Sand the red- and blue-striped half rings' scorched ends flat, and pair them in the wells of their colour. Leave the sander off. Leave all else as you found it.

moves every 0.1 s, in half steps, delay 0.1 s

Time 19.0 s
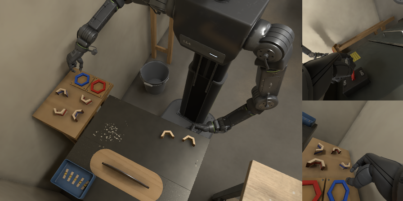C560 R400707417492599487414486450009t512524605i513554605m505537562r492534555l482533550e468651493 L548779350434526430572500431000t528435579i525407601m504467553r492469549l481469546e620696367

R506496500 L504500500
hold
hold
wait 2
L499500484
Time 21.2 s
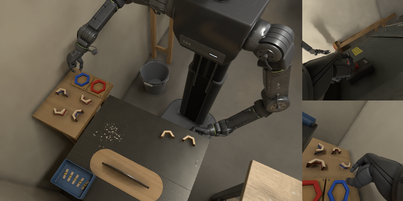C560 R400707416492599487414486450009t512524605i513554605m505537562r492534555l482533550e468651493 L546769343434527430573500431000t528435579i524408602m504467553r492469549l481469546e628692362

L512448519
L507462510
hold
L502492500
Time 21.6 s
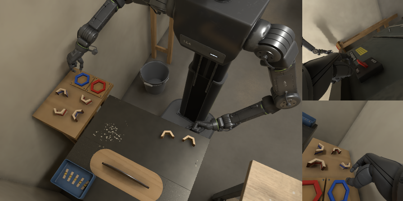C560 R401707417492599487415486450009t512524605i513554605m505537562r492534555l482533550e468651493 L548762346434527430573500431000t528435579i524408602m504467553r492469549l481469546e636687363

hold
hold
R500500498
R487506493494504496500
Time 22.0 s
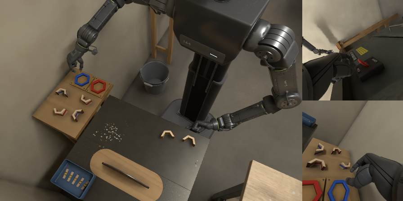C560 R401707417492599487415486450009t512524605i513554605m505537562r492534555l482533550e468651493 L548761346434526430572500431000t528435579i524408602m504467553r492469549l481469546e637687363

R473516486487510491500
R456528479481516483500
R442536474474520480500
R430540471468524476500
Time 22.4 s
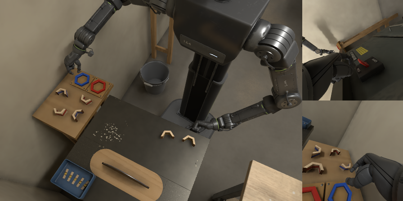C560 R396710414497598480411488456009t512524605i513554605m505537562r492534555l482533550e465652491 L548761346434526430572500431000t528435579i524408602m504467553r492469549l481469546e637687363

R425542470464524479500
R428540471466524481500
R436536475469522484500
R446528478473518488500
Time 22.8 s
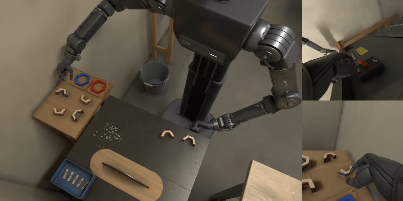C560 R384717409505592462405493470009t512524605i513554605m505537562r492534555l482533550e457654482 L548761346434526430572500431000t528435579i524408602m504467553r492469549l481469546e637687363

R458522481479516490500
R475514488486510495500e492520471
hold
R500502498498502500500
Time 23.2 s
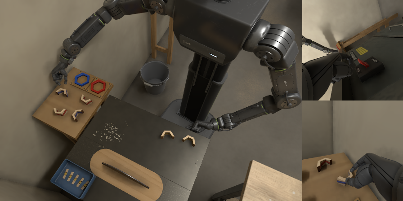C560 R377721406507587451403495478009t512524605i513554605m505537562r492534555l482533550e454659474 L548761346434526430572500431000t528435579i524408602m504467553r492469549l481469546e637687363

R502498500
hold
hold
hold
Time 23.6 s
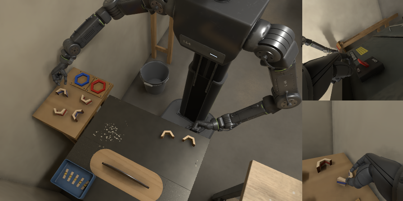C560 R377721405506587451402495479009t512524605i513554605m505537562r492534555l482533550e454659474 L548761346434526430572500431000t528435579i524408602m504467553r492469549l481469546e637687363

hold
hold
R503512492
R505528482
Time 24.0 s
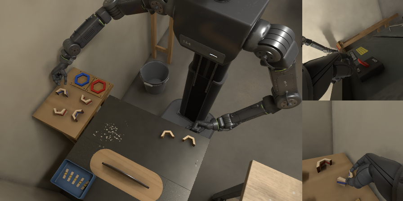C560 R377721405506587451402495479009t512524605i513554605m505537562r492534555l482533550e454659474 L548761346434526430572500431000t528435579i524408602m504467553r492469549l481469546e637687363

R506546475
R506554475
R505554484
R505546492
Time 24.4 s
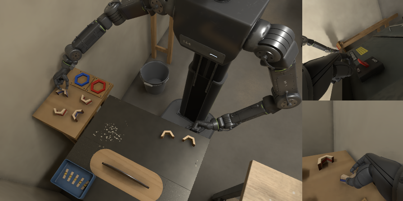C560 R378729402507587450402495479009t512524605i513554605m505537562r492534555l482533550e454664469 L548761346434526430572500431000t528435579i524408602m504467553r492469549l481469546e637687363

R504528498
hold
hold
hold
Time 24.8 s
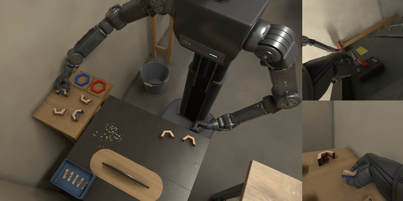C560 R378734401507587451402495479009t512524605i513554605m505537562r492534555l482533550e455668465 L548761346434526430572500431000t528435579i524408602m504467553r492469549l481469546e637687363

hold
hold
hold
hold
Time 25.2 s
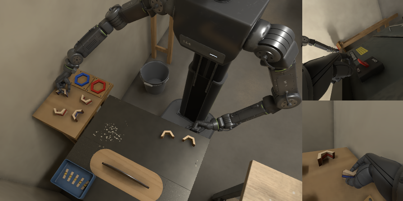C560 R378734401506587451402495479009t512524605i513554605m505537562r492534555l482533550e455668465 L548761346434526430572500431000t528435579i524408602m504467553r492469549l481469546e637687363

R500496502
hold
hold
R502498500
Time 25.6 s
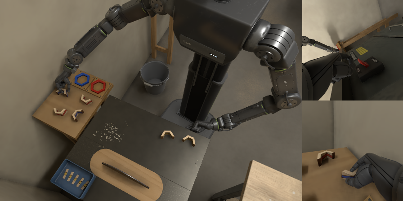C560 R378734402506587451402495479009t512524605i513554605m505537562r492534555l482533550e455668465 L548761346434526430572500431000t528435579i524408602m504467553r492469549l481469546e637687363

hold
hold
hold
hold
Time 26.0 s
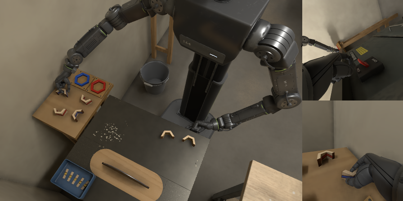C560 R378734401506587451402495479009t512524605i513554605m505537562r492534555l482533550e455668465 L548761346434526430572500431000t528435579i524408602m504467553r492469549l481469546e637687363

hold
hold
Rt500505500i500497500
Ri500496500
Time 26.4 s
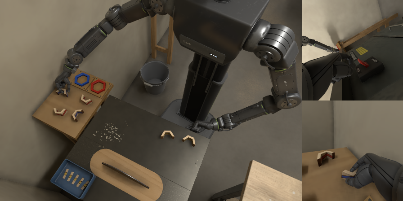C560 R378734401506587451402495479009t512524605i513554605m505537562r492534555l482533550e455668465 L548761346434526430572500431000t528435579i524408602m504467553r492469549l481469546e637687363

Rt500505500
Rt500505500i500496500
Rt500505500i500496500
Rt500505500i500496500
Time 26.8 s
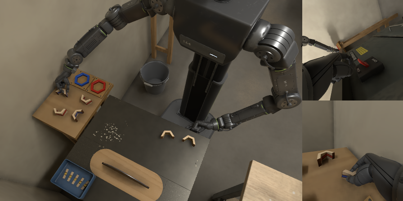C560 R378734401506587451402495479001t512530605i513550605m505537562r492534555l482533550e455668465 L548761346434526430572500431000t528435579i524408602m504467553r492469549l481469546e637687363

Rt500502499i500499499
Rt501506498i501494498m500500499r500500499l500500499
Rt501510496i502490496m500500497r500500497l501500498
Rt501512496i502488496
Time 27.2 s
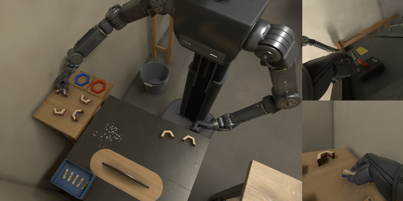C560 R378734401506587451402495479000t513531605i513549605m505537562r492534555l482533550e455668465 L548761346434526430572500431000t528435579i524408602m504467553r492469549l481469546e637687363

Rm500500497l501500498
Rm500500497r500500498l500500498
Rr500500498
Rt501512496m500500497r500500498l500500498
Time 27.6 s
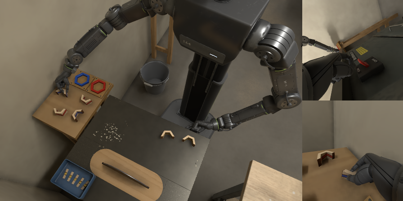C560 R378734401506587451402495479000t513532604i513548605m505537558r492534552l482533547e455668465 L548761346434526430572500431000t528435579i524408602m504467553r492469549l481469546e637687363

hold
Rm500500498r500500498l501501498
Rm500500498r500500498
R502484502
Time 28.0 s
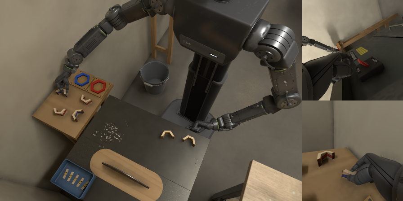C560 R378734401506587451402495479000t513532604i513548605m506537555r492534550l483534545e455668465 L548761346434526430572500431000t528435579i524408602m504467553r492469549l481469546e637687363

R504464500m500500498r500501498l500500498
R512438493
R523422482
R545428458500502500500
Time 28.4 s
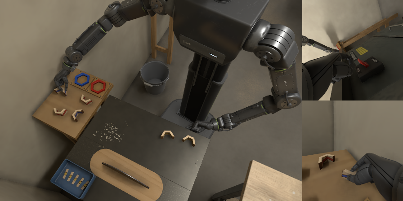C560 R378728401506587451402495479000t513532604i513548605m506537553r492534548l482534543e455665468 L548761346434526430572500431000t528435579i524408602m504467553r492469549l481469546e637687363

R571450432500504500500m500501499r499501499l500501500
R590474413498506500500
R597486406498508500500
R599492404498510500500
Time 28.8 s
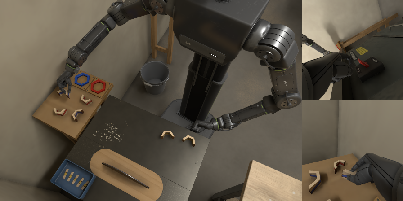C560 R389720390505587451402495481000t513532604i513548605m506538553r491535547l482535543e458666471 L548761346434526430573500431000t528435579i524408602m504467553r492469549l481469546e637687363

R601494404500510500500
R601496402500508500500
R601496402500508500500
R601496402498508500500e549560430
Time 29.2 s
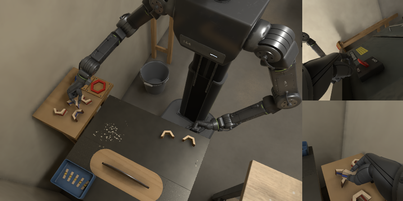C560 R405720374503587450401495486000t513532604i513548605m506538553r491535547l482535543e467679464 L548761346434526430573500431000t528435579i524408602m504467553r492469549l481469546e637687363

R601498402e548554426
R601498402498506500500e550550422
R601498402500506500500e552546416
R601498402500508500500e555540411
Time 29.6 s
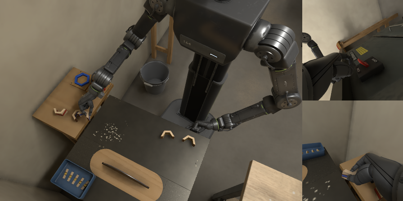C560 R421720358501587450401495491000t512532604i513548605m506538553r491535547l482535543e475689453 L548761346434526430572500431000t528435579i524408602m504467553r492469549l481469546e637687363

R603496402500508500500e557534409
R601498402500508500500e557528409
R601496404498508500500e559520407
R601498404498508500500e559514407
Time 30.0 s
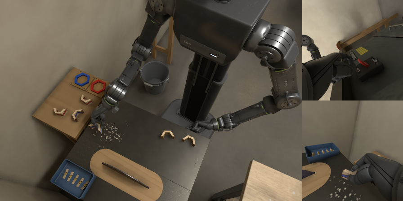C560 R437720342498587450400495495000t512532604i513548605m506538553r491535547l482535543e484695438 L548761346434526430573500431000t528435579i524408602m504467553r492469549l481469546e637687363

R601498404500506500500e559506407
R601498404500506500500e559500405
R601496404500506500500e557492405
R593506405498508500500e537484409
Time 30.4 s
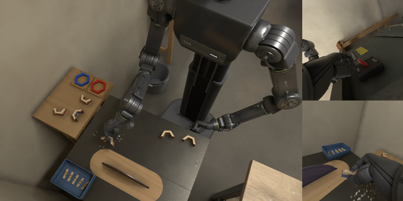C560 R453720325496587450400495500000t512532604i513548605m506538552r491535547l482535543e494697422 L548761346434526430573500431000t528435579i524408602m504467553r492469549l481469546e637687363

R579522406e503474413
R550540416500504500500e482470423
R519556434e467468436
R494558454e468472450
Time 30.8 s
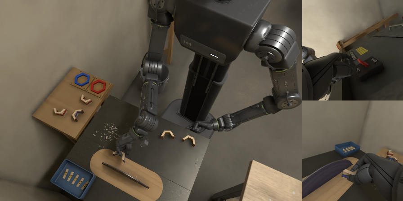C560 R465724309494587451400495503000t512532604i513548605m506538552r491535547l482535543e497693408 L549761346434526430573500431000t528435579i524408602m504467553r492469549l481469546e637687363

R486552469e477476464
R485536483
R491520493
R496508500500500500500
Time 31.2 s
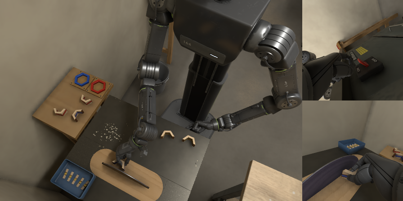C560 R463732304494587451400495503000t512532604i513548605m506538552r491535547l482535543e493689401 L548761346434526430572500431000t528435579i524408602m504467553r492469549l481469546e637687363

hold
hold
hold
hold
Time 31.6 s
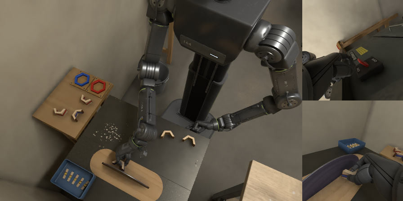C560 R463733304494587451400495503000t512532604i513548605m506538552r491535547l482535543e493689400 L548761346434526430572500431000t528435579i524408602m504467553r492469549l481469546e637687363

hold
R498498504
hold
hold
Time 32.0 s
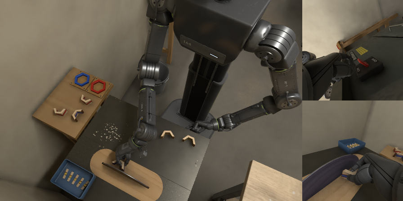C560 R463733304494587451400495503000t512532604i513548605m506538552r491535547l482535543e493689400 L548761346434526430572500431000t528435579i524408602m504467553r492469549l481469546e637687363

R498500502
hold
hold
hold
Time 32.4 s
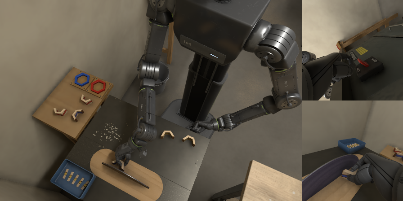C560 R463733304494587451400495503000t512532604i513548605m506538552r491535547l482535543e493689400 L548761346434526430572500431000t528435579i524408602m504467553r492469549l481469546e637687363

hold
hold
hold
R502500502500494500500t503514495i503486495r500501500
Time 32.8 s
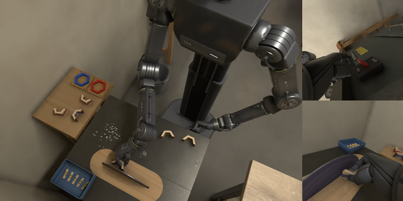C560 R463733304494587451400495503000t512532604i513548605m506538552r491535547l482535543e493689400 L548761346434526430572500431000t528435579i524408602m504467553r492469549l481469546e637687363

R504504500500488500500t503515494i503486494
R502506500500482500500i502485494
R498508500498480500500
R496506500498480500500t502515494
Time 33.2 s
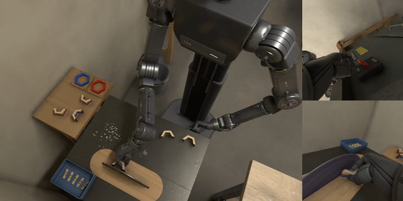C560 R463734303497587451400495497000t513532604i514548605m506538552r491536547l482535543e492689401 L548761346434526430572500431000t528435579i524408602m504467553r492469549l481469546e637687363

R496502500498482500500
R494500500500486500500
R494500500500488500500
R494500498500490500500
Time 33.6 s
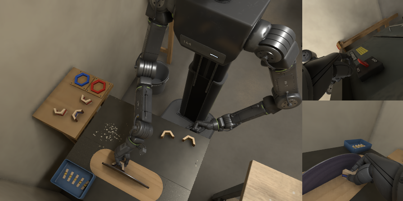C560 R463734303502587450401495487000t513532604i513548605m506538552r491536547l482535543e489690403 L548761346434526430572500431000t528435579i524408602m504467553r492469549l481469546e637687363

R496500498500490500500
R496500500
hold
hold
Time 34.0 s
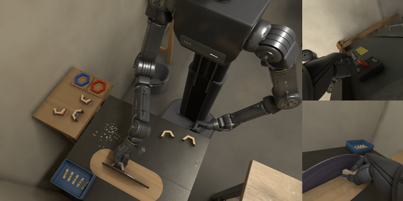C560 R462734302504587450402495482000t514532604i513548605m506538552r491536547l482535543e488689404 L548761346434526430572500431000t528435579i524408602m504467553r492469549l481469546e637687363

hold
R500502500
hold
R498502498
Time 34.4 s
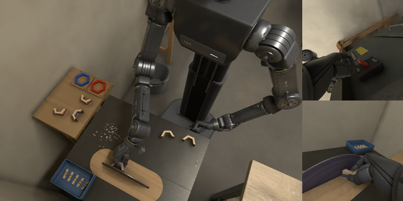C560 R462734302504587450402495482000t514532604i513548605m506538552r491536547l482535543e488689404 L548761346434526430572500431000t528435579i524408602m504467553r492469549l481469546e637687363

R498502498
R498502496
hold
R498502498
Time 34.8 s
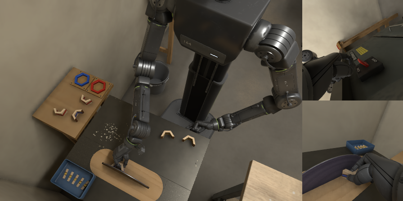C560 R462734302504587450402495482000t514532604i513548605m506538552r491536547l482535543e488689403 L548761346434526430572500431000t528435579i524408602m504467553r492469549l481469546e637687363

R498502498
R498502498
hold
Rt500515494
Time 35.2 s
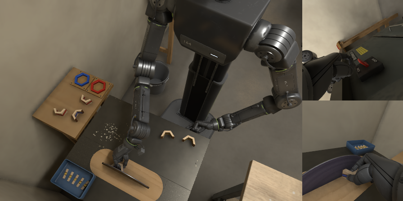C560 R462734301504587450402495482000t514532604i513548605m506538552r491536547l482535543e488689403 L548761346434526430572500431000t528435579i524408602m504467553r492469549l481469546e637687363

R498502500
hold
hold
hold
